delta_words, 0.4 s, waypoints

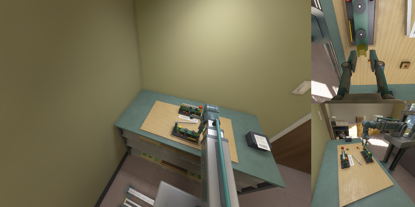R 343 703 445, 0 100 0, 36 0 93, 29. Base. Camera 844, 0 69 73, 100 0 0

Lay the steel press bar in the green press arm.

R left 22 up 2 away 69 ccw 7 B500500500
